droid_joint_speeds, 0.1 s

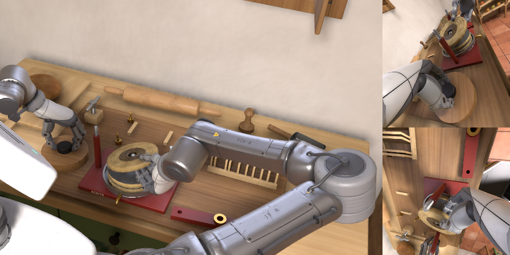R joints 89 66 -88 124 -104 38 24, 537 -41 122, 50 84 -23, -6 -23 -97, 12, tips 16 36 135, 25 64 136, 7 64 135, -11 63 131. L joints 86 79 -95 124 92 -32 0, 576 225 56, 0 0 -100, -49 87 0, 39, tips 14 -23 134, 25 -79 135, 6 -79 135, -11 -79 131. Torso joints 654. Base. Camera -257 -379 929, 75 21 -62, 33 -94 7

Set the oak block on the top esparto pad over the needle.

[0.00, 0.00, 0.00, 0.00, 0.00, 0.00, 0.00, 0.88, 0.000, 0.000, 0.000, 0.000, 0.000, 0.000, 0.000, 0.000, 0.000, 0.000, 0.000, 0.000, 0.00, 0.00, 0.00, 0.00, 0.00, 0.00, 0.00, 0.68, -0.004, 0.015, 0.000, 0.000, 0.015, 0.000, 0.000, 0.015, 0.000, 0.000, 0.015, 0.000, 0.000, 0.000, 0.000, 0.00]
